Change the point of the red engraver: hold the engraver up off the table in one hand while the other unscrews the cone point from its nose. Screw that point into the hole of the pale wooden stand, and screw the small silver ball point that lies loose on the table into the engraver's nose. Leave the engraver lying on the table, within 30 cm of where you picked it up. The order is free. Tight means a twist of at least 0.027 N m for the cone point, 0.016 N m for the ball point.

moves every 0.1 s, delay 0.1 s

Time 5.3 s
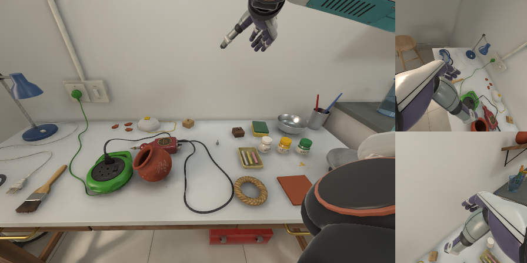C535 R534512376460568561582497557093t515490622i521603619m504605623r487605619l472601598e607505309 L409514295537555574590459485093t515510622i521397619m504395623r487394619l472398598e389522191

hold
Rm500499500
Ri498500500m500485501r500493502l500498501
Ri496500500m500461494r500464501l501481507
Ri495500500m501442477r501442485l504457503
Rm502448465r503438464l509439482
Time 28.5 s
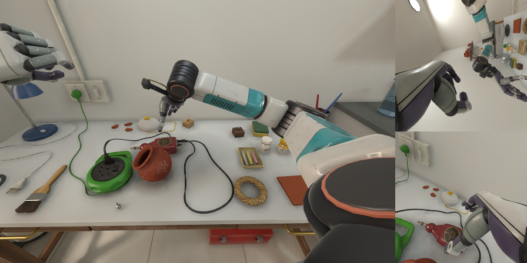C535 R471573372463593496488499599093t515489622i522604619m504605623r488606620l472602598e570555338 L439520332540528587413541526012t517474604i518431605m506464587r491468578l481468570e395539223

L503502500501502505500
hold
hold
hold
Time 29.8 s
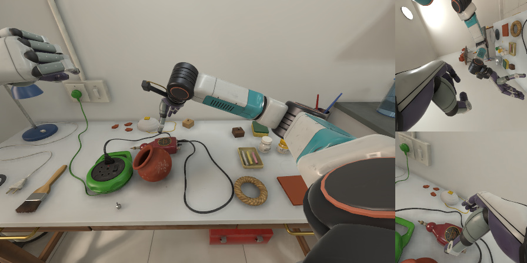C535 R470577372463593496488499599093t515489622i522604619m504605623r488606620l472602598e570556337 L440522332540529587411533530012t517474604i518431605m506464587r491468578l481468570e396538224

R494534496
R495537496
R497535496
R499531498
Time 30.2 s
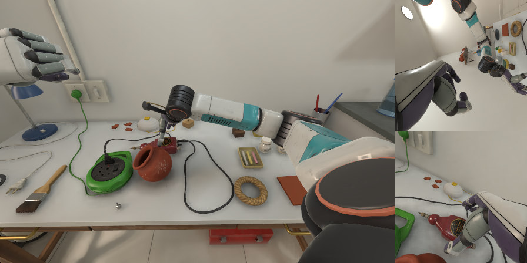C535 R468590370463593495488500599093t515489622i522604619m504605623r488606620l472602598e570560336 L440522332540529587411533530012t517474604i518431605m506464587r491468578l481468570e396538224

R499528499
R500523499
R500517499500501500500
R500508500
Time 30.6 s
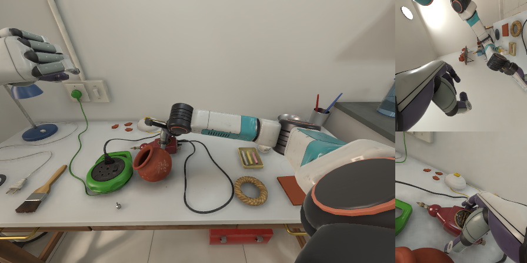C535 R468603370463593495489500599093t515489622i522604619m504605623r488606619l472602598e571566333 L440522332540529587411533530012t517474604i518431605m506464587r491468578l481468570e396538224

hold
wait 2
Rt500504500i500497501m500496500
Rt500506500i500496501m500494500
hold
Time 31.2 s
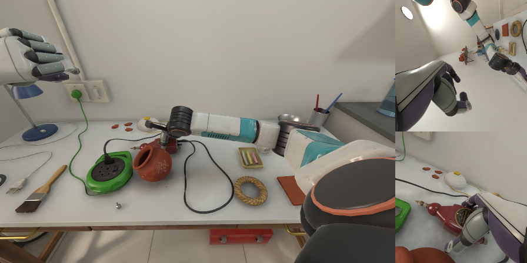C535 R468603370463593496489500599093t515491622i522602619m504603623r488607619l472602598e571566333 L440522332540529587411533530012t517474604i518431605m506464587r491468578l481468570e396538224

Rt500505500i500498501m500494500
Rt500505500m500494500
Rt500505500m500494500
Rt500505500i500498501m500494500
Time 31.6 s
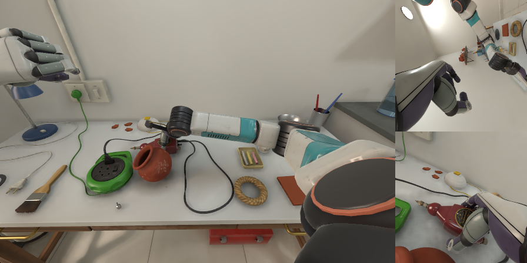C535 R468603370463593496489500599083t515499622i521599620m504595623r488607619l472602598e571566333 L440522332540529587411533530012t517474604i518431605m506464587r491468578l481468570e396538224

Rt500505500i500496501m500499500
Rt500505500i500496501
Ri500496501
Rt500503500i500502499
hold
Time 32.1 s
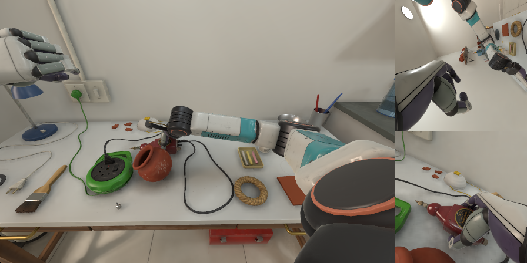C535 R468603370463593496489500599076t515504622i521596621m504594622r488606619l472602598e571566333 L440522332540529587411533530012t517474604i518431605m506464587r491468578l481468570e396538224

Rt500502500
Ri500504499
hold
hold
Ri500502499
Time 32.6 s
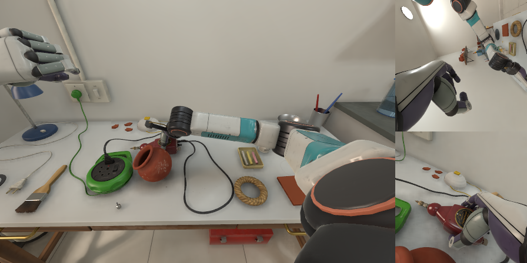C535 R468603370463593496489500599077t515506622i522602620m504594622r488606619l472602598e571566333 L440522332540529587411533530012t517474604i518431605m506464587r491468578l481468570e396538224

Ri499500500m500498500r500499500
Rt501516499i499492502m500493500r500497501l500499501
Rt502534494i499482504m500488500r500495502l500498501
Rt503545487i499475503m501484499r500494502
Ri500480502m501483499r500494502l500498501
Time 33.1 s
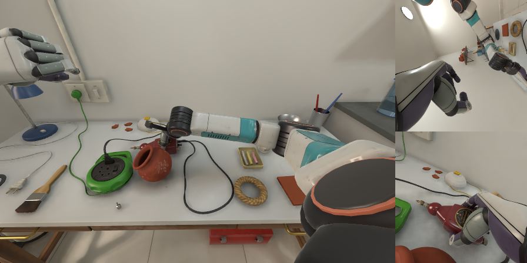C535 R468603370463593495489500599067t516512622i521595621m504593623r488603620l472600599e571566333 L440522332540529587411533530012t517474604i518431605m506464587r491468578l481468570e396538224

Rt503546484i500476502m501477498
Rt503546483
hold
Rt503547482r500496501
hold
R500496499 L502501501500501501500
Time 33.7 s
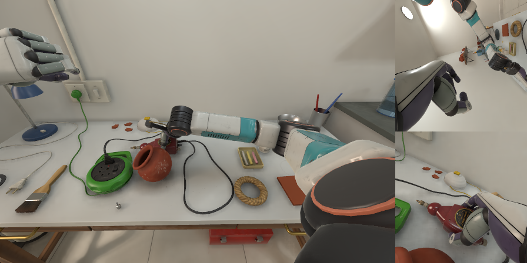C535 R468603370463593495489501599067t516511623i521594622m504592623r488601621l472599600e571566333 L440522332540529587411533530012t517474604i518431605m506464587r491468578l481468570e396538224

R500488499r501498500 L504503504501502503500
R500475500 L507506507501503505500
R500463500 L511510510501505508500
R501455500 L514513513501507511500
